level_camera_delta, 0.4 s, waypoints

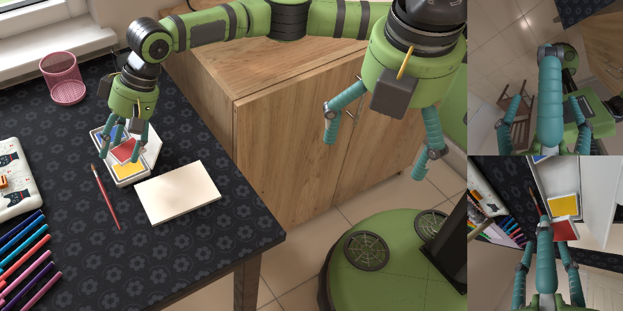R -221 701 588, -34 88 -33, 64 48 60, 54. L 167 403 352, 0 100 0, -50 0 86, 102. Camera 792, 0 77 63, 100 0 0

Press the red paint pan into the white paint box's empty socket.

R464530554500524501498 L500500500
